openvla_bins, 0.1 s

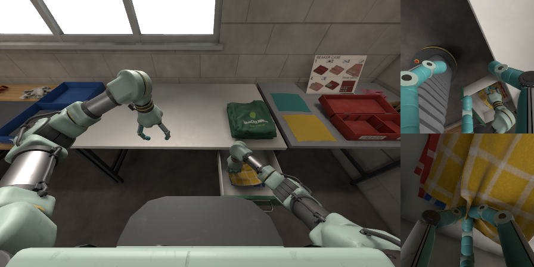R 208 236 859, 6 65 76, 1 76 -65, 2, tips 0 -8 145, 8 5 144, -9 5 144. L -183 -2 581, 3 59 81, 0 -81 59, 73, tips 0 45 147, 39 -22 147, -39 -22 147. Base. Head 0 49. Camera 1507, 0 -66 -75

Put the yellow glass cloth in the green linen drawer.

127 127 127 131 127 129 9 128 128 128 128 128 128 128 128 128 128 128 128 128 128 128 132 128 128 128 128 128 128 128 128 128 128 128 128 128 128
